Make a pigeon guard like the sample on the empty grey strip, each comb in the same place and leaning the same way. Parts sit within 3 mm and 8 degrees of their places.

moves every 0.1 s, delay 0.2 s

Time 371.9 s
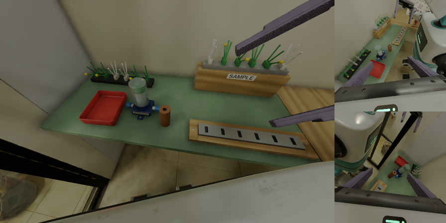C551 R540527290418557502475461589128e633551270 L432511282570567527539497408128e373508202 E489551

hold
R500498500 L500498500
R500493500e500494500 L500494500e500494500
R500487500e499488500 L500488500e500487500
R500482500e499482500 L500482500e500482500
R500478500e501476499 L500477500e501478500
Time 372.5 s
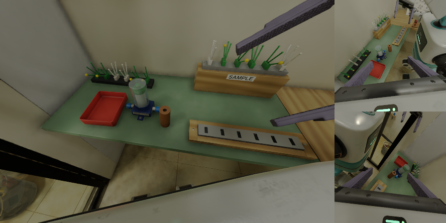C551 R540527290418557502475461589128e633551270 L432511282570567527539497408128e373508202 E489551

R500474500e503472498 L500474500e502475500
R500477500e502475499 L500477500e501477500
R500480500e500480500 L500480500e500480500
R500480500e499481501 L500480500e500481500
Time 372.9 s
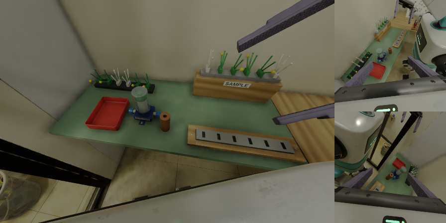C551 R540525290418557502475461589128e633548269 L432509282569567527539497408128e373507202 E489551

R500482500e499482501 L500481500e500482500
R500483500e499484500 L500483500e500483500
R500482500e500482500 L500482500e500482500
R500482500e500482500 L500482500e500482500
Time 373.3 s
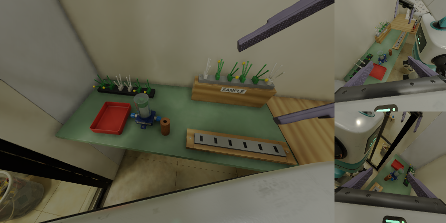C551 R540525289418557502475461589128e633548269 L432510282569567527539497408128e373507202 E489551

R500482500e500482500 L500482500e500482500
R500482500e500482500 L500482500e500482500
R500483500e500483500 L500483500e500483500
R500484500e499485500 L500484500e499484500
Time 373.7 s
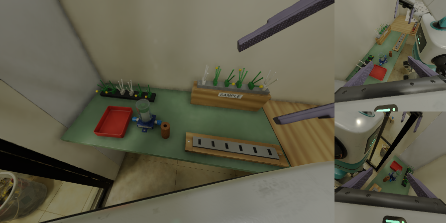C551 R540525289418557502475461589128e633548269 L432509282569567527539497408128e374506202 E489551

R500482500e499483501 L500482500e499482500
R500482500e499483501 L500482500e499482500
R500486500e497488502 L500486500e498486500
R500493500 L500493500e498493500
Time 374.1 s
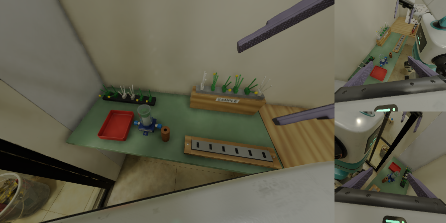C551 R540526289418557502475461589128e633549269 L432510282569567527539497408128e373507202 E489551

hold
hold
hold
R500499500
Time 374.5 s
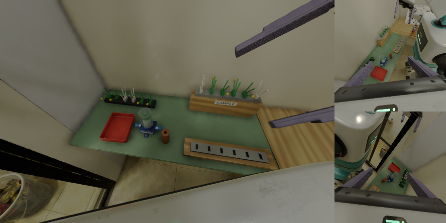C551 R540528289418557502475461589128e632552270 L432512282570567527539497408128e373509202 E489551

hold
B496500500
B485500500
B469500500
B456500500
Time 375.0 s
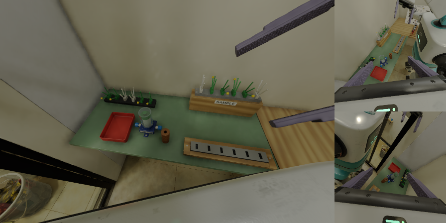C552 R540528289418557501475462589128e633551269 L432512282570567527539496408128e373508201 E489551

B448500500
B448500500
B453500500
B464500500
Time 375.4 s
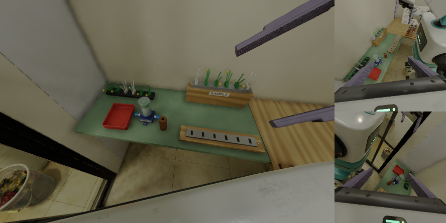C551 R540527289418557502475461589128e632551270 L432512282569567527539497408128e373509203 E489551

B479500500
B494500498
B501500492
B502500482
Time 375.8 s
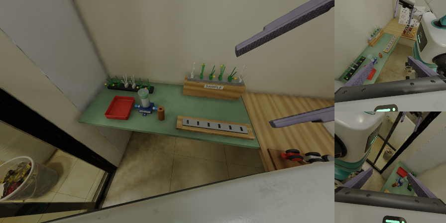C551 R540527290418557502475461589128e632551270 L432511282569567528539497408128e373509203 E489551

B501500471
L501499499 B500500461
L501500501 B499500452
B499500444
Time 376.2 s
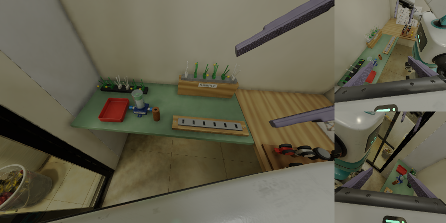C551 R540527289418557502475461589128e632551270 L432512282569567527539497408128e373509202 E489551

R501500499 B499500437
B500500431
B500500427
L500500501 B500500424
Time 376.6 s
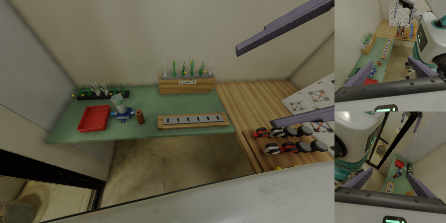C551 R540527289418557502475461589128e632552270 L433512282569567527539497408128e373508202 E489551

B500500423
B500500423
B500500425
B500500428
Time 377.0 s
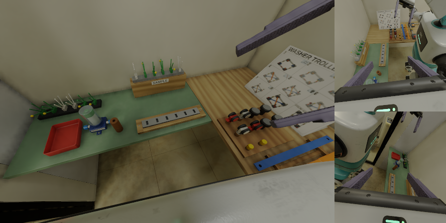C551 R540527289418557502475461589128e632552270 L433512282569567527539497408128e373508202 E489551

B500500432
B500500438
B500500446
B500500454
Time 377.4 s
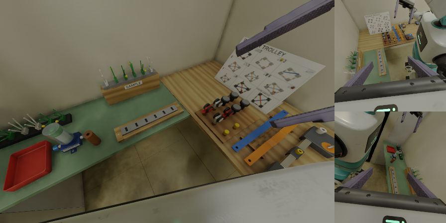C551 R540527289418557502475461589128e632552270 L433512282569567527539496408128e373508202 E489551

B500500463
B500500473
B500500483
R499500501 L499500499
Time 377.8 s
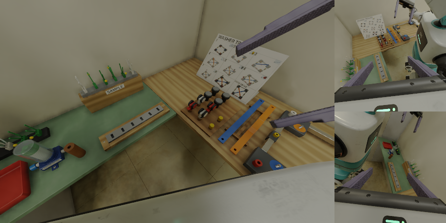C551 R540527289418557502475461589128e632552270 L433512282569567527539497408128e373508202 E489551

hold
hold
hold
hold
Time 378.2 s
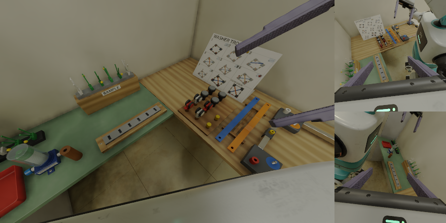C551 R540528290418557502475461589128e632551270 L432512282569567527539497408128e373509202 E489551

E509500
E533500
E565500
E593500
E606500
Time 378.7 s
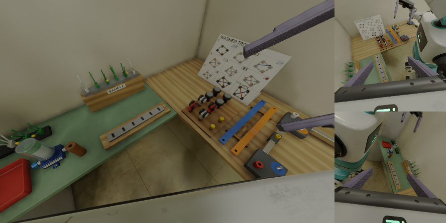C551 R546527285419557511485461591128e636551254 L439512290572567519528497404128e370509218 E496551

E599500
E573500
hold
hold
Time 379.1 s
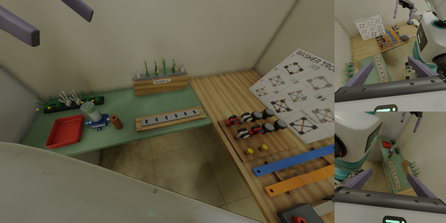C551 R564527263431557544524461589128e634551198 L469512311574567487486497401128e376509274 E521551

hold
hold
hold
hold
hold
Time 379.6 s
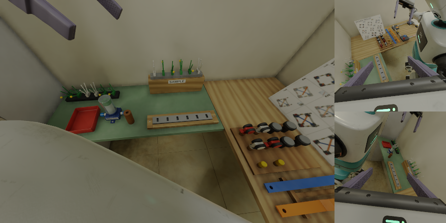C551 R566527259434557548530461587128e631551190 L474512313573567483480497402128e379509282 E524551

L497508512498495502494
L494518525495489503485
L490526535493484504500
L485532541492481505475
L479536543492479506500
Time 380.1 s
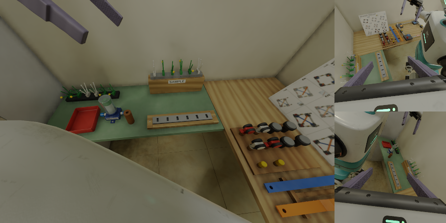C551 R566527259434557548530461587128e631551190 L471519323572569489495489401116e379511283 E524551

L474539544492478507489
L470540542493478507500
L467541540494478507490
L463540537495478507500
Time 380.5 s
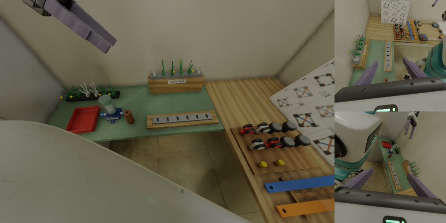C551 R566527259434557548530461587128e631551190 L460536342567575503528478407092e377520284 E524551

L459539534495478507489
L456538531496478507500e505546507
L454537528496479507490e504537501
L451537525497479507500
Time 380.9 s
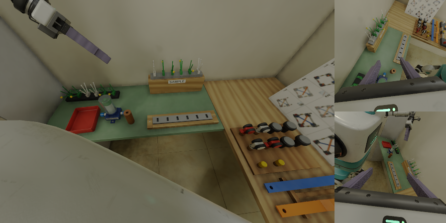C551 R566528259434557548530461587128e631551190 L442553357556581517559475423071e378539288 E524551

L449536523497479508489
L446534520498479508500
L444532516499480507489
L443532514499480507500
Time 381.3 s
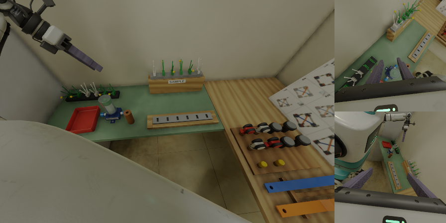C551 R566527259434557548530461587128e631551190 L419569367540587528583479448050e380551286 E524551

L442531512499480507495
L441529509500481507500
L440528507501481508500
L440526505501481508500
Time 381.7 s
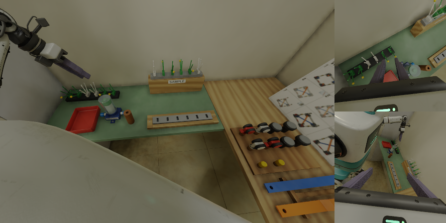C551 R566527259434557548530461587128e631551190 L394583372523590536596486475034e380559282 E524551

L443524503501482507500
L450520502502485506500
L459516501502488506500
L470510500502491505500
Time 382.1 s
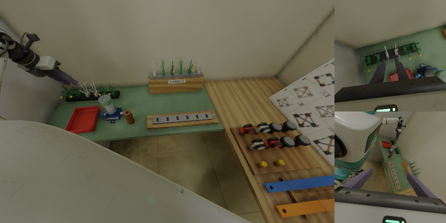C551 R566527259434557548530461587128e631551190 L370594373504591541600495501034e380562278 E524551

L480506500501494503500
L490503500
L496501500500499501500
hold
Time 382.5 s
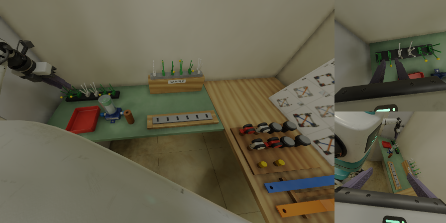C551 R566527259434557548530461587128e631551190 L360598373496591542599500510034e380563277 E524551

hold
hold
L500513506
L499526512
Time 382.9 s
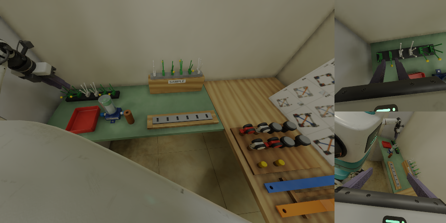C551 R566527259434557548530461587128e631551190 L360598373495591542599500511034e380563277 E524551

L498535517
L497538518e508506511
L498534516
L499529514
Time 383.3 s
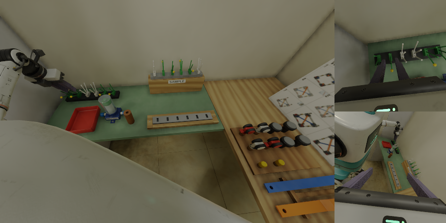C551 R566527259434557548530461587128e631551190 L359612380495591541599500511034e382564281 E524551

L499521511
L499514507
L500507503
L500502501
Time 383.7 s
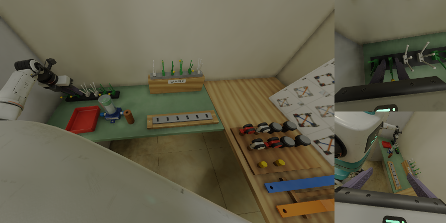C551 R566527259434557548530461587128e631551190 L358622384495591542599500511034e385565285 E524551

hold
L500499500501500500466
hold
hold
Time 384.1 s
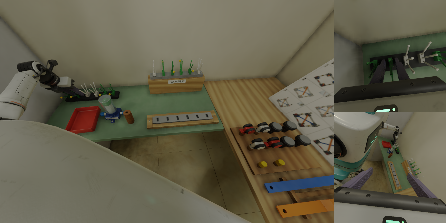C551 R566527259434557548530461587128e631551190 L358623385495591542599500511034e385566285 E524551

hold
hold
hold
hold
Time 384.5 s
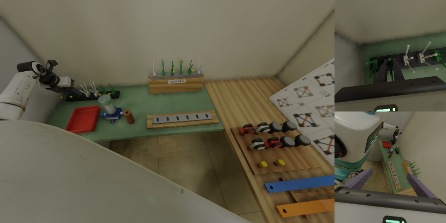C551 R566527259434557548530461587128e631551190 L359623385495590542599500511013e385566285 E524551

hold
L500491500
L500480499
L502469494
L507464489499500500500e493494492
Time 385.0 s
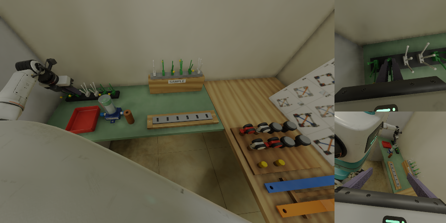C551 R566527259434557548530461587128e631551190 L359618385495590543599500511013e384564284 E524551

L516461486
L526462485499502500500
L535467485500509500500
L543474486500517499500
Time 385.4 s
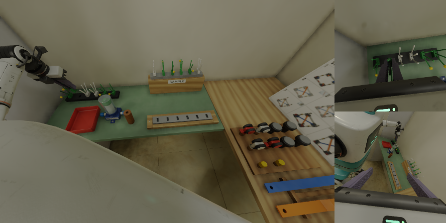C551 R566527259434557548530461587128e631551190 L364604380495590542599501511013e382563281 E524551

L549482487499523499500
L552487488499527499500
L554492489499531499500
L555496490499534499500
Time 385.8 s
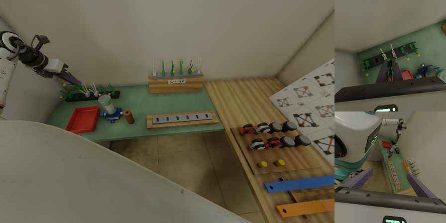C551 R566527259434557548530461587128e631551190 L383593374506590542599501483013e381564278 E524551

L553499492500535499500e502496509
L552501493500536499500e503494512
L550502494500536499500
L548503494500535499500
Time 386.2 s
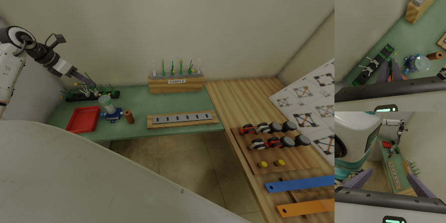C551 R566527259434557548530461587128e631551190 L409592370528591531573501432013e381561281 E524551

L546504494500534499500
L543505495500533499500e510489524
L542505496500533499500e519502529
L542506496500533499500e527512531
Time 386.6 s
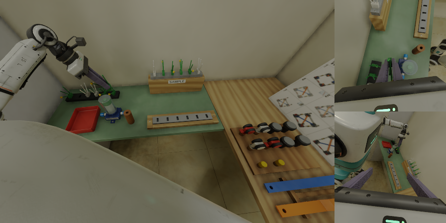C551 R566528259434557548530461587128e631551190 L429593367540591512530500404013e383555290 E524551

L543506495500534500500e532512532
L544506494501534500500e531503532
L545506493501534500500e530496530
L545506492500534499500e532492529
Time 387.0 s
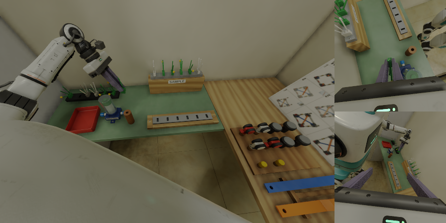C551 R566527259434557548530461587128e631551190 L448596365541591490478500403013e396558304 E524551

L546508491500534500500e535491528
L547509490500534500500e537489526
L547510488500533500500e538488523
L545511487501531500500e539489520
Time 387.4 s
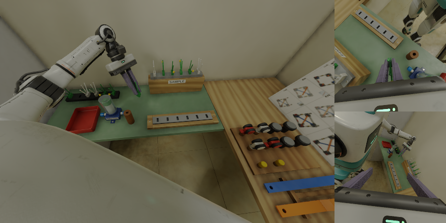C551 R566528259434557548530461587128e631551190 L469599361530591471431499427013e412554317 E524551

L544513484501529500500e539492516
L543514482500526499500e539497512
L541516478500524499500
L537518474500521500500
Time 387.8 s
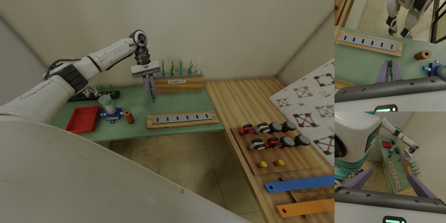C551 R566528259434557548530461587128e631551190 L489605354515591460406500465013e430550325 E524551

L528519472500515500500e518503502
L519518471500508500500e505503500
L511514476500503499500
L504511483500501499500
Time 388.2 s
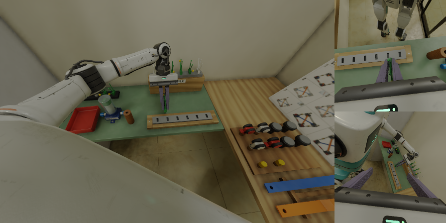C551 R566527259434557548530461587128e631551190 L502613342504591458401499489013e439552326 E524551

L501506491
hold
hold
hold
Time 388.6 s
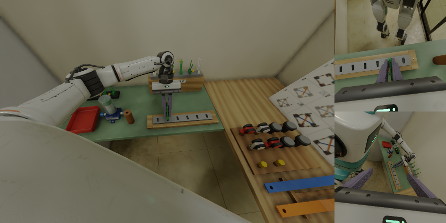C551 R566528259434557548530461587128e631551190 L503616337504591458401500490013e437555325 E524551

hold
L500501500
L500502499
L500503499
L500504499
L500505500
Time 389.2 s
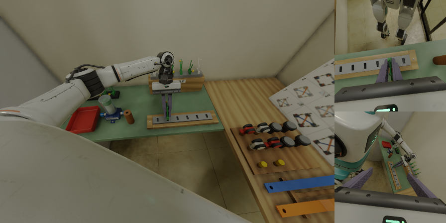C551 R566528259434557548530461587128e631551190 L504617337504591458401500490013e437555325 E524551

L501505500
L500505500
L500505500
L500505500
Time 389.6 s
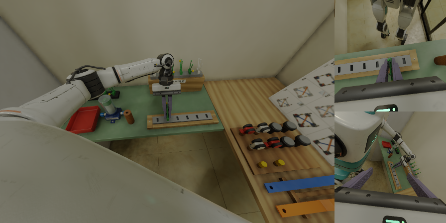C551 R566528259434557548530461587128e631551190 L504619337504591458401500489013e437556325 E524551

L500505500
L500504500500500500521
hold
hold
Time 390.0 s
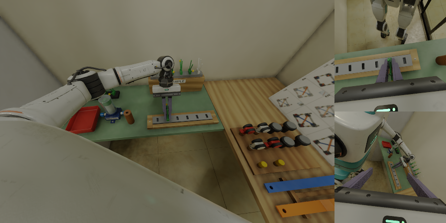C551 R566528259434557548530461587128e631551190 L504621337504591458401500490013e438557324 E524551

hold
hold
hold
L500500500
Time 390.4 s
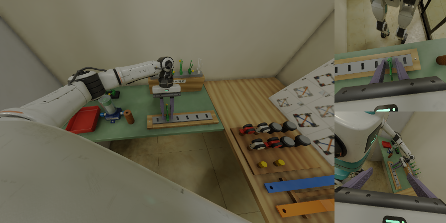C551 R566528259434557548530461587128e631551190 L504621337504591458401500490034e438557324 E524551

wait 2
L499488510
L498475522
L496467530
L493465532
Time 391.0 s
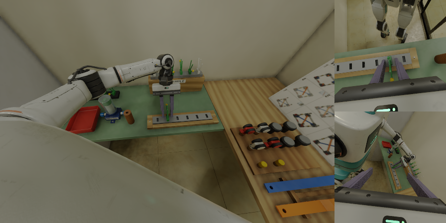C551 R566527259434557548530461587128e631551190 L503616342505591458401500489034e439554325 E524551

L482467532504500501500
L470473530508500501500e481474503
L459481526510500501500
L453487522512500501500
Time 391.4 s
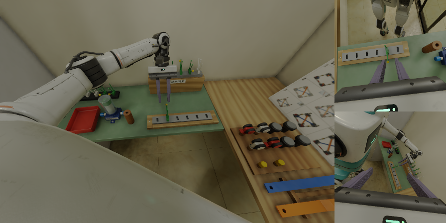C551 R566528259434557548530461587128e631551190 L495602356504593463401500489034e439543328 E524551

L451492519513500502500
L450494516514500502500
L449496514514500502500
L449498513515500502500
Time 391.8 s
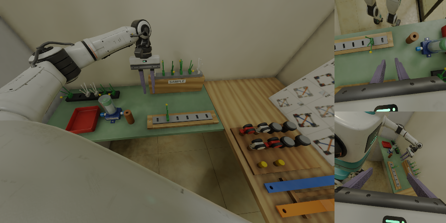C551 R566528259434557548530461587128e631551190 L474597364502598483401500489034e419539323 E524551

L449500513515500501500
L448500512515500501500
L448500511515500502500
L448501511514500502500
